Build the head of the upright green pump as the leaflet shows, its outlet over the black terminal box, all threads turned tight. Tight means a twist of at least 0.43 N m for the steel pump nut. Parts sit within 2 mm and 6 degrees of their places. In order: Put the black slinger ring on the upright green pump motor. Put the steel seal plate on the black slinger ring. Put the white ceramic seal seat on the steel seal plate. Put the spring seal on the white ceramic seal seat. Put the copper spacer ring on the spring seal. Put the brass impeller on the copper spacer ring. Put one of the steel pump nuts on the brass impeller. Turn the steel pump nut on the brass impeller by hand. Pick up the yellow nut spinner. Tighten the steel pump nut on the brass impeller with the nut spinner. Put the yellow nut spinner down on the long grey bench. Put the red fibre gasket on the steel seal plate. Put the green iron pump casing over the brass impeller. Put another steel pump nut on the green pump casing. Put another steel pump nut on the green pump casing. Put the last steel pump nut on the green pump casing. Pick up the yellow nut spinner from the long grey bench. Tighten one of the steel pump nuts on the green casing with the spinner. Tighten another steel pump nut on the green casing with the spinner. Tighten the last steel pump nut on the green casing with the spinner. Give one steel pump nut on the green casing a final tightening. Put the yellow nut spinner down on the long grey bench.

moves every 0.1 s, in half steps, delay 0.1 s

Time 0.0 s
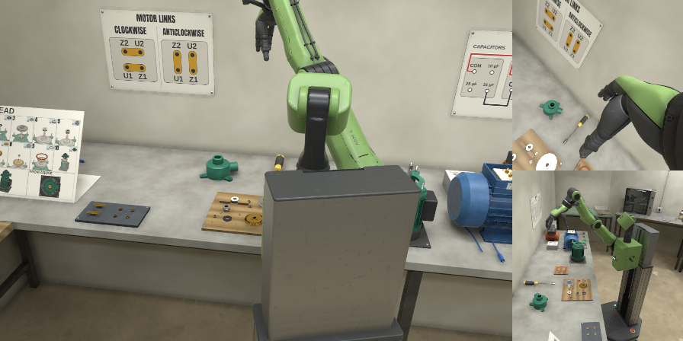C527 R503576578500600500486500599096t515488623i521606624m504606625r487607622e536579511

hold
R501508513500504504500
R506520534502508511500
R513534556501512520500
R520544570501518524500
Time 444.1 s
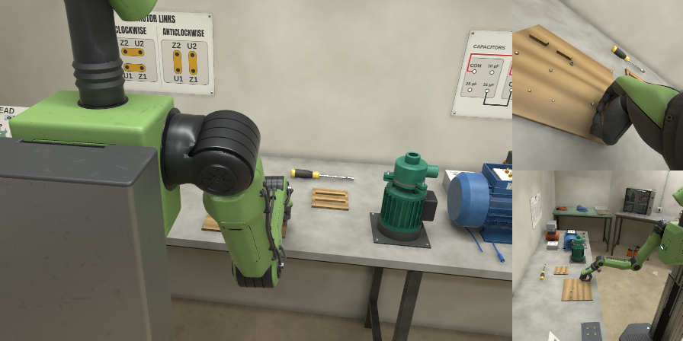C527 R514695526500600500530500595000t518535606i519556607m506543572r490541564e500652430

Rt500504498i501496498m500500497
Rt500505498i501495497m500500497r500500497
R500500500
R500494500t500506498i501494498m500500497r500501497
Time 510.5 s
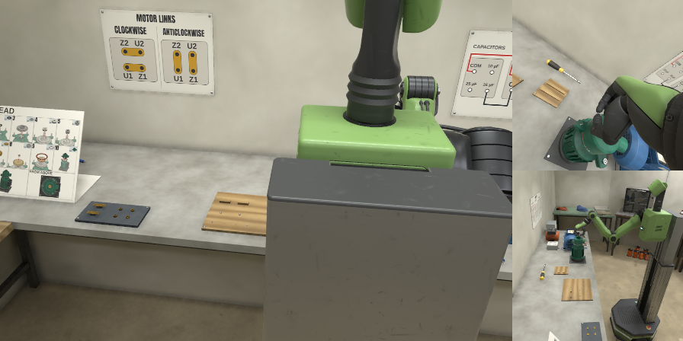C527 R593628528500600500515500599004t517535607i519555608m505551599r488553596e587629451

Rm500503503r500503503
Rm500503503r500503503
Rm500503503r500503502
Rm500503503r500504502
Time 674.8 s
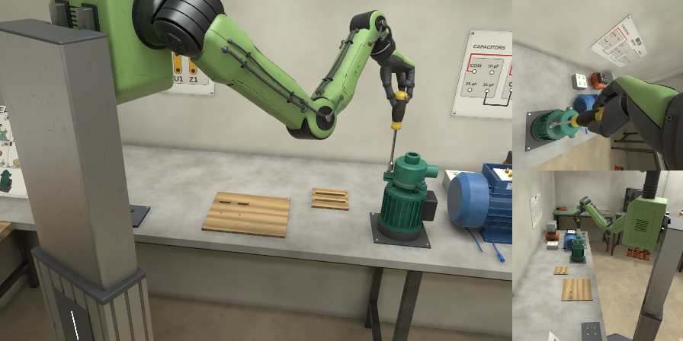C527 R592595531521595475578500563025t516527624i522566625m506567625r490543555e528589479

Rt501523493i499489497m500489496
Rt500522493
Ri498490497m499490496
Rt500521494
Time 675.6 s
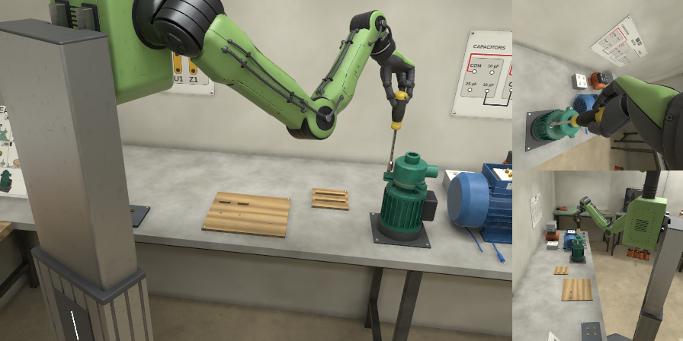C527 R592595531521595475578500563025t516526624i522566625m507567625r490543555e528589479

hold
R497500497
R497500497
R497498497
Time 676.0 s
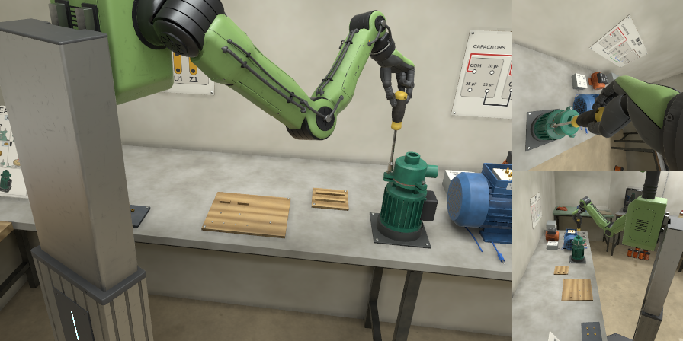C527 R592595531521594475578500563026t515526624i523566625m507567625r490543555e528590479

hold
R499498497
R499500497500502500500
hold
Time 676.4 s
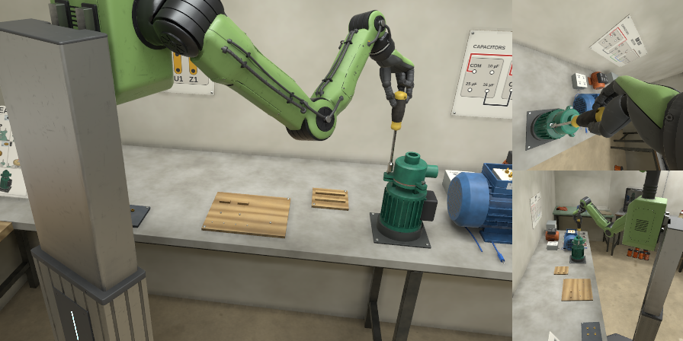C527 R591595530521594474578500563026t515526624i523566625m507567625r490543555e528590478

R498498499500500500500
hold
hold
hold
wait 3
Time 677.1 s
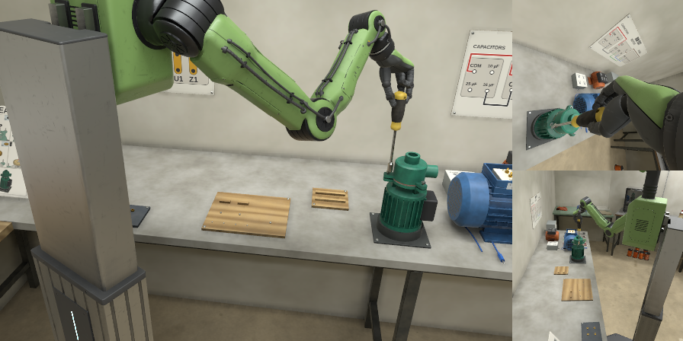C527 R591595530520594474578500563026t515526624i523566625m507567625r490543555e528590478

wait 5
Rt499519494i500491497
hold
hold
hold
Rt502520495
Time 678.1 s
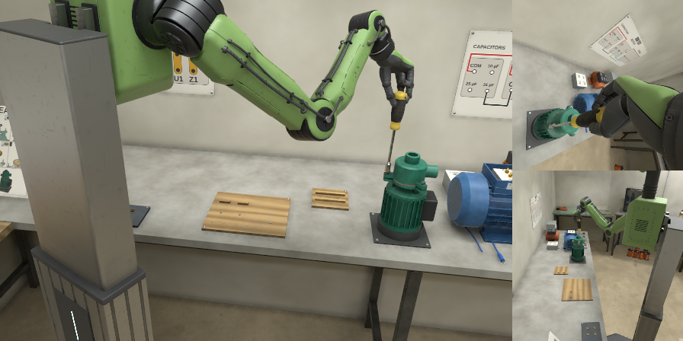C527 R591595530520594474578500563025t513526624i524565625m507568625r490543555e528590478

hold
hold
hold
hold
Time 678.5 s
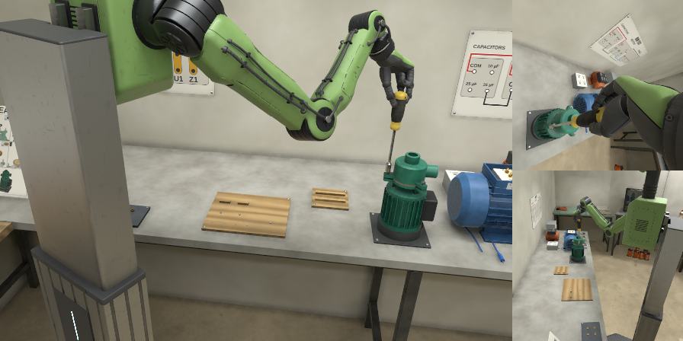C527 R591595530520594474578500563025t513526624i524565625m507568625r490543555e528590478

Rt503520494m499489496
hold
hold
hold
hold
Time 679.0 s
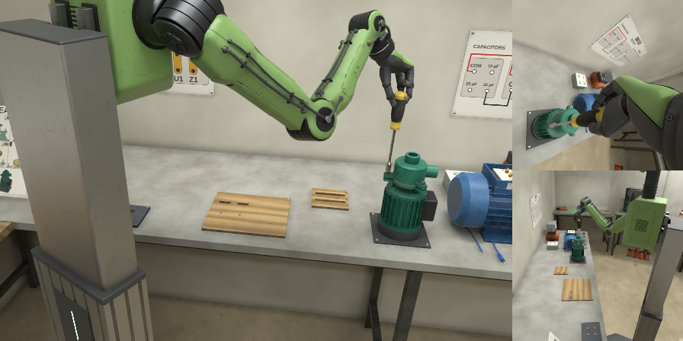C527 R591595530520594474578500563025t514526624i524565625m507568625r490543555e528590478

R499500502
hold
R500498504
R500498504500498500500
R500498504t503520494i498492498
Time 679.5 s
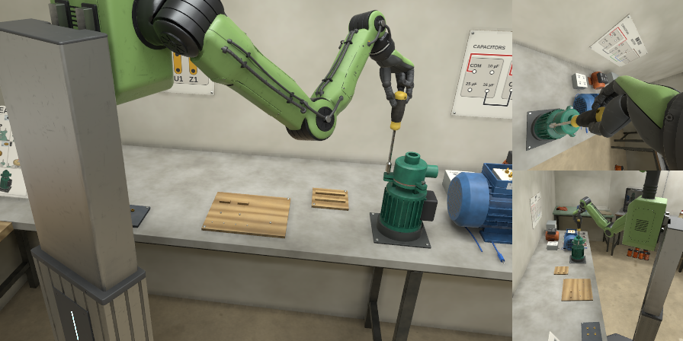C527 R591595531520595475578500563025t514526624i524565625m507568625r490543555e528590479

R501500503
hold
R500502500
R498504499
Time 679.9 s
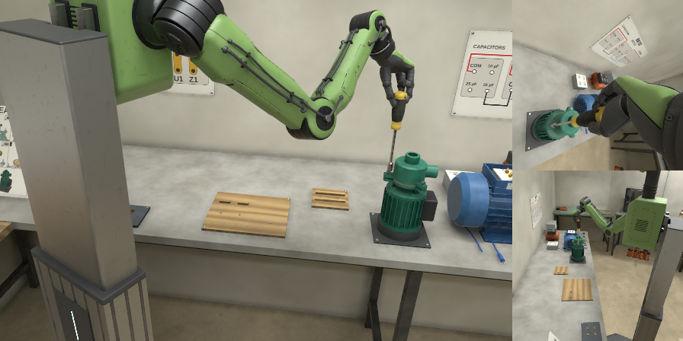C527 R592595531521595475577500563025t515527624i523566625m507568625r490543555e528590479

R498504499
R497502501
hold
R500502500
hold
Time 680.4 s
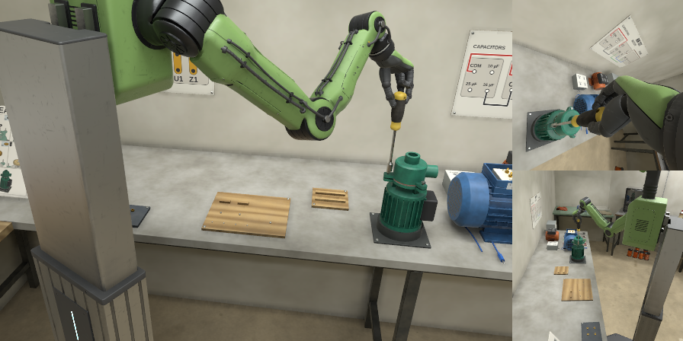C527 R592595531521595475577500563025t515527624i523566625m507568625r490543555e528590479

hold
R500500500
R500496500
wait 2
R500500500
R500502500
R498504499
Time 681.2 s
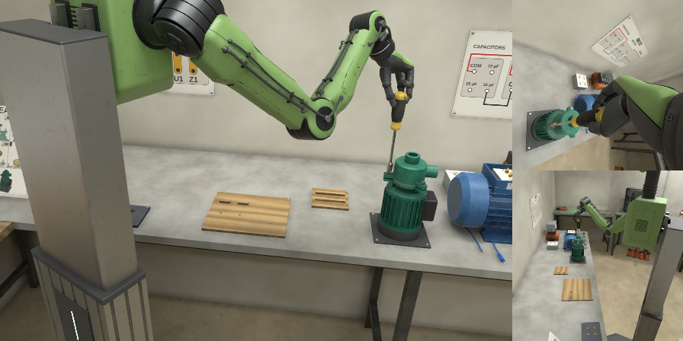C527 R592595531521595475577500563025t515527624i523566625m507568625r490543555e528590479

hold
hold
hold
R502500501
R502496501
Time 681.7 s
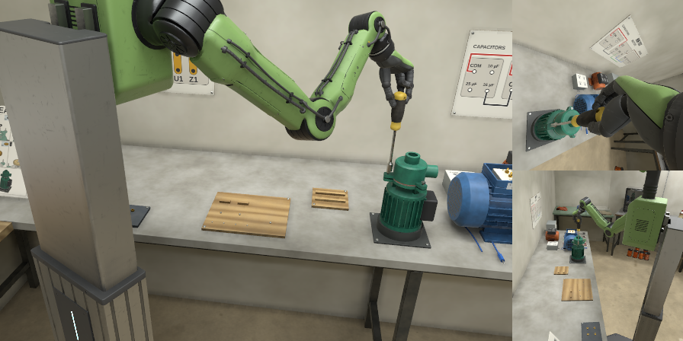C527 R591595531521595475577500563025t515527624i523566625m507568625r490543555e528590479

hold
Rt500519494
R498500499
R498504499
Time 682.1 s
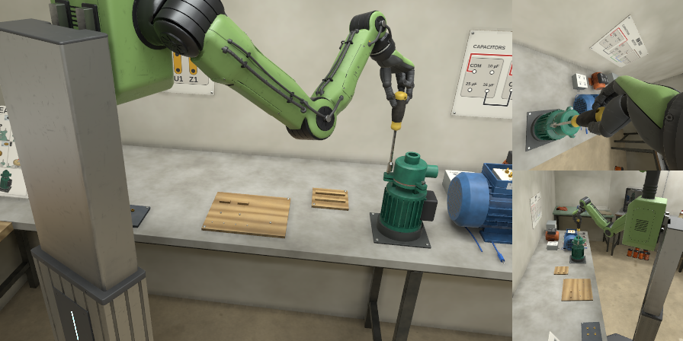C527 R592595531520595475577500563025t515527624i523566625m507568625r490543555e528590479

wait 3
R499502502t501518495i499493498m500491497
Rt501515496i499494498m500492497
R499502504500498500500t501512497i499495499m500493498
Rt501511497i499496499m500494498
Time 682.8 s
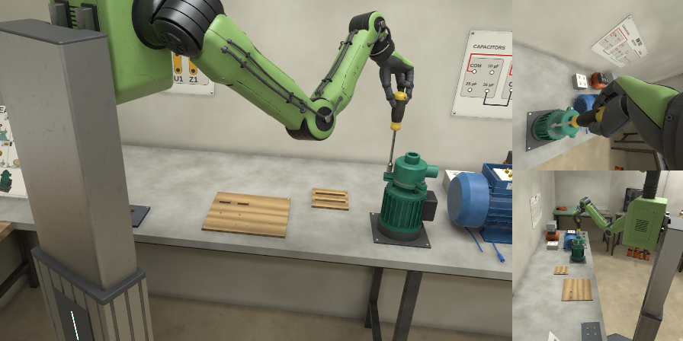C527 R592595531521595475577500563026t514526624i523566625m507568625r490543555e528590479

Rt501510498
Rt501509498i500496499m500495498
Ri500497499
Rt500508499m500496499
Rt500506499i499498500m500497499
Rt500502500i500499500m500499500
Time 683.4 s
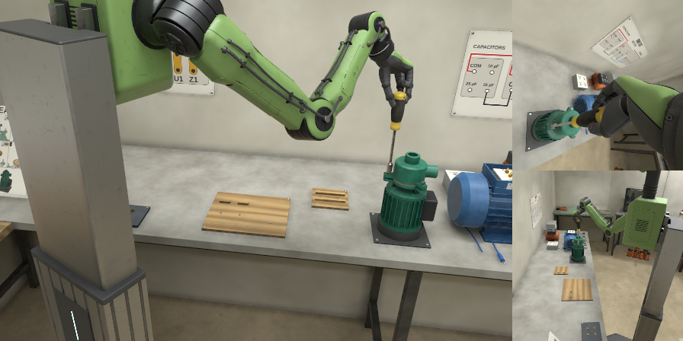C527 R591595531521594475577500564027t514526624i524566625m507568625r490543555e527590479

Rt500499500i500501500m500501500
Rt500498500i500502500m500502500
Rt500498500i500503500m500502500
Ri500502500
Rr500499502
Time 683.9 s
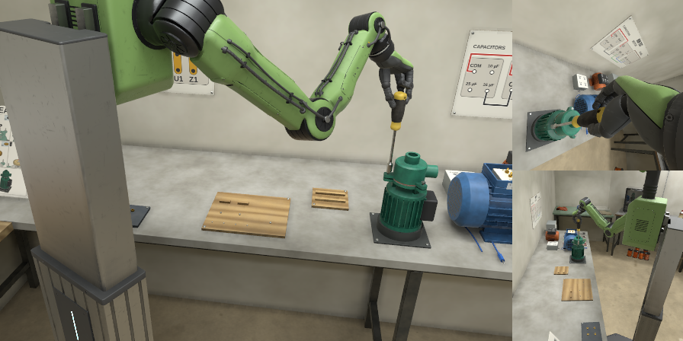C527 R591596531521594475577500564032t514523625i524569625m507570625r490543555e527590479

Rt501499500i500501500r500499505
Rr500499506
Ri500501500r500499505
Rr500499505
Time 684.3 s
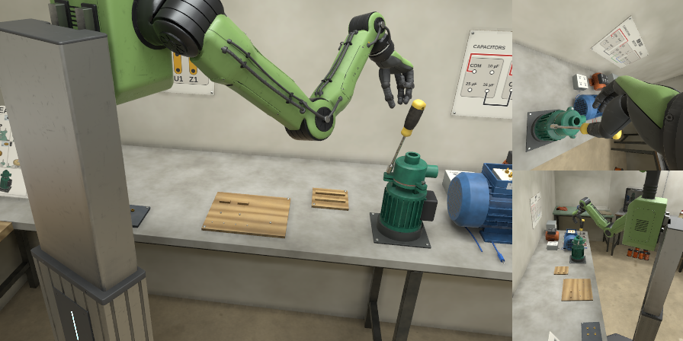C527 R591596531521594475577500564033t515522625i524570625m507571625r490542561e527590479

Ri500501500r500499504
hold
hold
Rr500500501
R500486500t500492499i500508500m499509500
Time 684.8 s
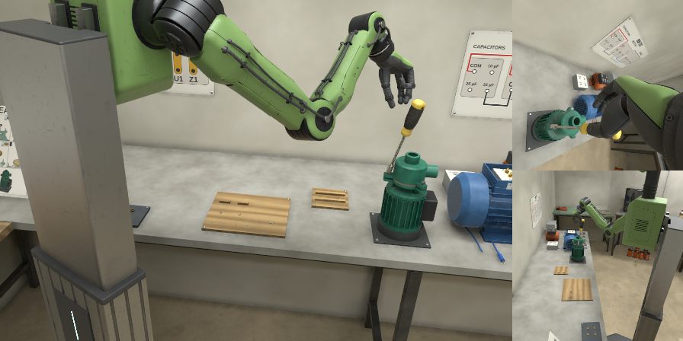C527 R591596531521594475577500564034t515522625i524571625m507571625r490540565e527590479

R500460500t500489499i500511500m499512500
R503446499503508503500t500491500
R507452494510520508500m500504500
R511466489513530511500
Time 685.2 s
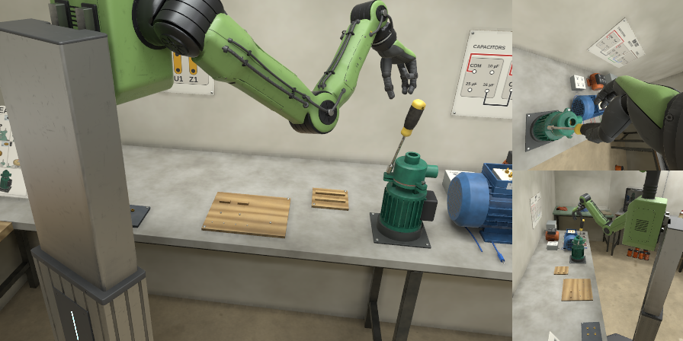C527 R592588531518595476579500561054t515512624i524582625m506582625r490540566e529587481

R513478488515532512500
R514486486515534510500
R512492485515534510500
R511496487514534508500
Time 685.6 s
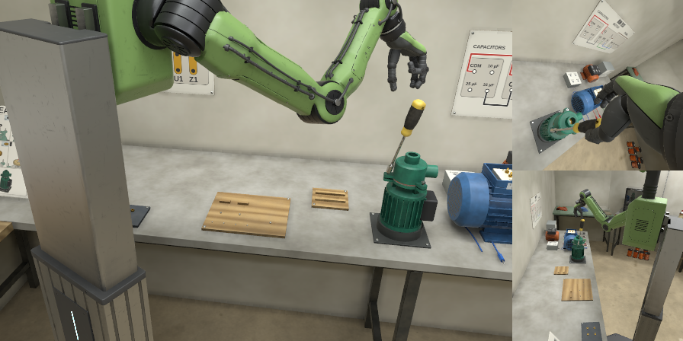C527 R594584529506598483591502540056t515512624i524582625m506582625r490540566e533581482

R511498487514534508500
R511498487515534506500
R509498486516534504500
R509500486516534504500
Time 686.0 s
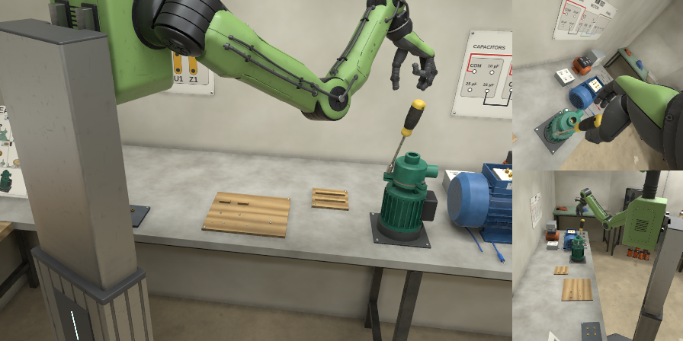C527 R596583527498600494598503517056t515512624i524582625m506582625r490540566e535579481

R510502485516534504500
R510502485516534502500
R510502485517534500500
R510500485517534500500
